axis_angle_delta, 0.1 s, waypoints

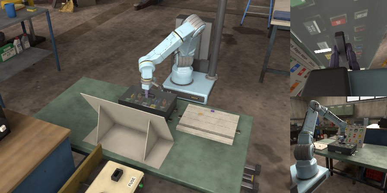R 519 -64 93, 0 1 -100, -100 1 0, 17. Base. Camera 1688 454 941, -76 -34 -56, -41 91 -1

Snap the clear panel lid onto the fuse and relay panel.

position: -0.1 0.0 -1.9; rotation: 0.25 0.96 0.14 0.2; gripper: 0.0
base: 0.0 0.0 0.0
